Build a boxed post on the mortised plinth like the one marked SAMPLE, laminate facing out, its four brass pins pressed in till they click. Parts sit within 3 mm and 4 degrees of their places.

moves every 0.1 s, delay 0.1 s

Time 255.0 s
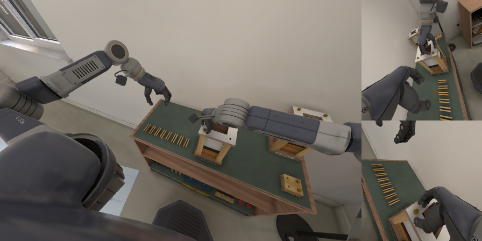C550 R529610331500600500488500599034t515521624i524570625m506570625r490541563l478539559e604551273 L474592352500600500400500492050t515486625i524421626m506421625r490460566l479461559e395551299

R541489485501505501500t500504500r500500502e527490467
R551494482500506500500
R555497481500506500500
R555498481500506500500e525499452
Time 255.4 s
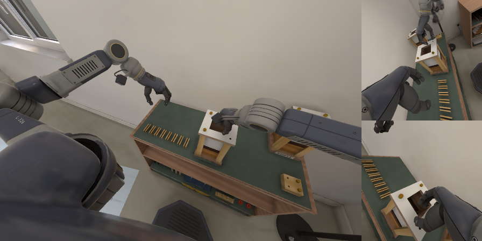C550 R549605325500600501496499600030t515524624i524569625m506570625r490541565l479539560e615547259 L474592352500600500400500492050t515486625i524421626m506421625r490460566l479461559e394550299

R553499481499506500500e521498451
R553501480499506500500e517502450
R553504481500506500500e513507451
R553508481500507500500e510508451
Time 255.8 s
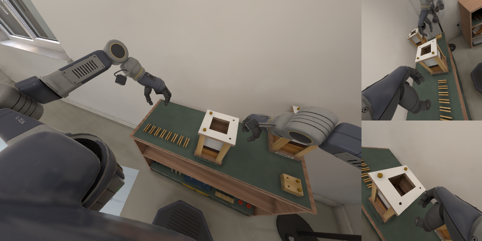C550 R576605317500600501507499600030t515524624i524569625m506570625r490541565l479539560e627548231 L474592352500600500400500492050t515486625i524421626m506421625r490460566l479461559e394550299

R553513481500507500500e505510456
R552517482500506499500e502510460
R549522482500505499500e500512463
R547525483500506500500e498515469
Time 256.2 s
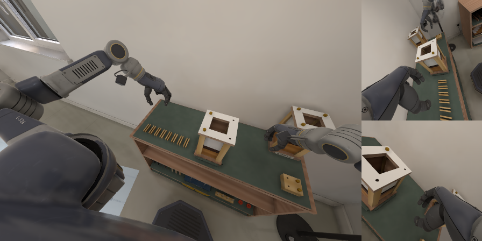C550 R596612310500600501515499599030t515524624i524569625m506570625r490541565l479539560e629551216 L474592353500600500400500492050t515486625i524421626m506421625r490460566l479461559e394550299

R546528484500506500500e497518474
R544531484500505500500e497518478
R542534484500505500500e496518483
R541536485500505499500e496520486
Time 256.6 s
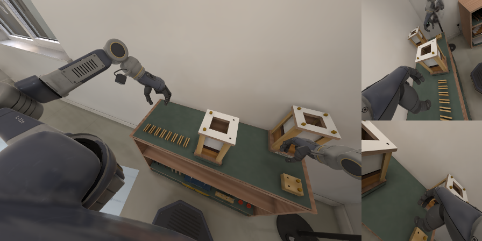C550 R619627303499600500524500597030t515524624i524569625m506570625r490541565l479539560e627561201 L474592353500600500400500492050t515486625i524421626m506421625r490460566l479461559e394550299

R540537485500505500500e496520489
R540536485500505500500e496519492
R541536486500505499500e497518497
R541536486500505499500e497518499
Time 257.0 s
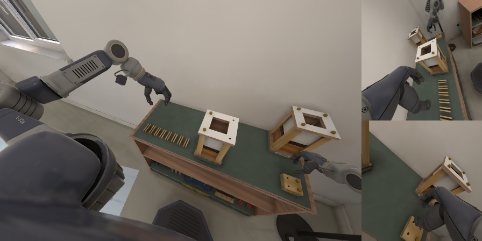C550 R637644297500600500531500595030t515524624i524569625m506570625r490541565l479539560e625569197 L474592353500600500400500492050t515486625i524421626m506421625r490460566l479461559e394550299

R540536485500505500500e497519501
R537535486500505500500
R528534489
R518531493500502499500
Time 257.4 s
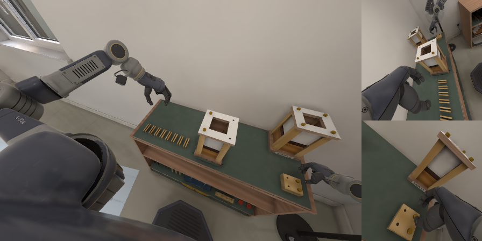C550 R653660292499600500537500593030t515524624i524569625m506570625r490541565l479539560e624579198 L474592353500600500400500492050t515486625i524421626m506421625r490460566l479461559e394550299

R509524496
R503516498
R500507499
hold
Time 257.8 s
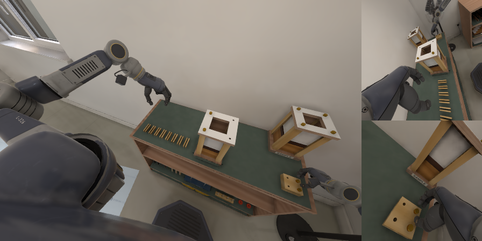C550 R656668291500600500538500592030t515524624i524569625m506570625r490541565l479539560e622584200 L474592353500600500400500492050t515486625i524421626m506421625r490460566l479461559e394550299

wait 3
R499499500
hold
R499499500
Re502497503
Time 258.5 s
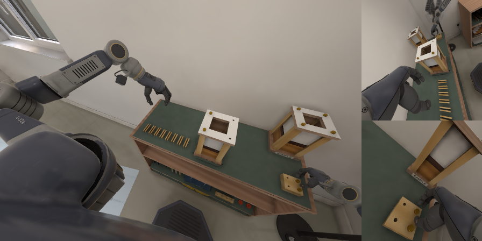C550 R656668291500600500538500592030t515524624i524569625m506570625r490541565l479539560e622584200 L474592353500600500400500492050t515486625i524421626m506421625r490460566l479461559e394550299

hold
R500500499t500503500i500496500m500497500
R500504499t500504500m500496500
R500508500500501501500t500504500i500496500m500496500
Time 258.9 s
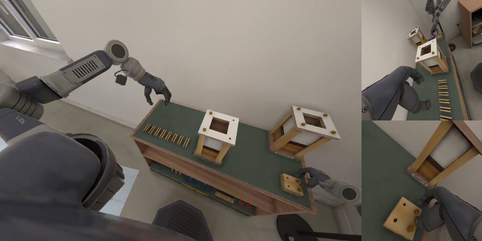C550 R656668291500600500538500592029t515525624i524568625m506569625r490541565l479539560e623583200 L474592353500600500400500492050t515486625i524421626m506421625r490460566l479461559e394550299

R500508500t500504500i500496500m500496500
R500507499t500504500i500496500m500496500
Rt500504500i500496500m500496500
R499500500t499504500i500495500m500496500
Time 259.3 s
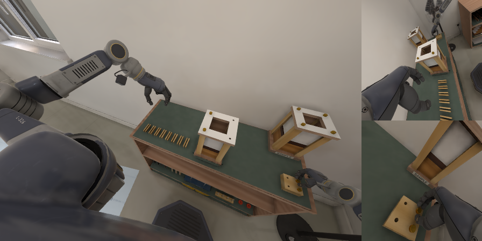C550 R656672291499600500539501592018t516530624i524563625m506564625r490541565l479539560e622586201 L474592353500600500400500492050t515486625i524421626m506421625r490460566l479461559e394550299

Rt500504500i500495500m500496500
Rt500504500i500495500m500496500
Rt500504500i500495500m500496500
Rt500501500i499499500m499500500
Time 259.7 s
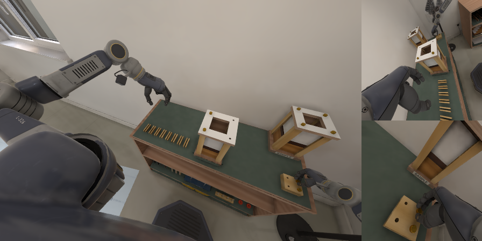C550 R656672291499600500539500592011t515533625i524558626m506559625r490541565l479539560e622586202 L474592353500600500400500492050t515486625i524421626m506421625r490460566l479461559e394550299

Rt501508497i499496498m500497498r500500499l500500499
Rt501515495i498494497m500494497r500500497l501500497
Rt502520492i498491496m500492496
R499498499t502518493r500500497
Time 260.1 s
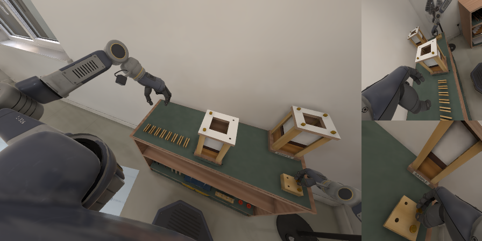C550 R656672291499600500539500592008t515535624i524557625m506559625r490541564l479539558e622586202 L474592353500600500400500492050t515486625i524421626m506421625r490460566l479461559e394550299

R499493499i498491497m499491497r500500497l501500497
R500486499t502517494m499491496
R499477499r500500497
R497469501i498490496r500501497l500500498e505479494
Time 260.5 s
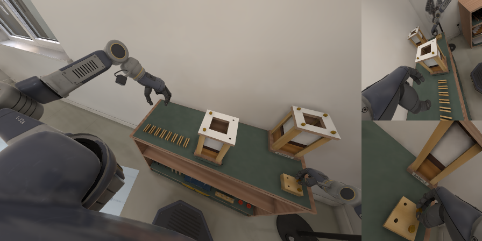C550 R656668291499600500539500592007t515536624i524557625m506558625r490540560l479539555e623583200 L474592353500600500400500492050t515486625i524421626m506421625r490460566l479461559e394550299

R490464506e507475498
R481463511e506475499
R475461516r500501498l500501498e506475503
R470459520e506476507
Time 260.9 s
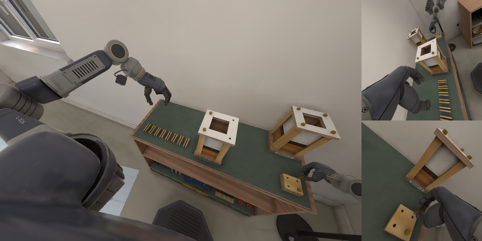C550 R651654294499600500539500592006t515536624i524556625m505558625r490541558l479539553e625575199 L474592353500600500400500492050t515486625i524421626m506421625r490460566l479461559e394550299

R468458520e506476511
R469457520i498491497r499501499l500501499
R469457520
R469458519
